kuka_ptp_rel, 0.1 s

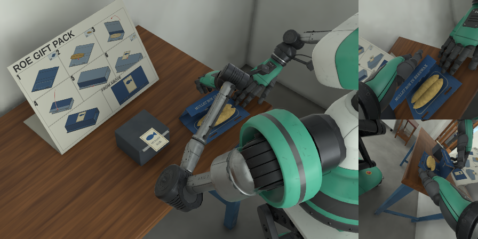R joints 83 34 -106 72 139 -54 -95, 488 -70 790, -1 15 -99, -26 95 15, 31, tips 55 104 74, 27 144 96, 5 156 99, -17 145 97, -40 123 85. L joints 34 32 -42 120 17 -91 48, 472 101 881, 0 1 -100, -100 3 0, 0, tips 65 -95 80, 23 -80 105, 5 -84 111, -14 -78 106, -32 -68 91. Torso joints 260. Base. Camera -379 596 1953, 59 -25 -77, -40 -92 -1

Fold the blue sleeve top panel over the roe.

R: PTP_REL {A1 -0.02, A2 -0.04, A3 0.01, A4 -0.07, A5 0.01, A6 -0.02, A7 -0.02}
R: GRIP(16.1)
L: PTP_REL {A1 -0.35, A2 0.03, A3 -0.24, A4 0.60, A5 -0.35, A6 -0.28, A7 0.36}
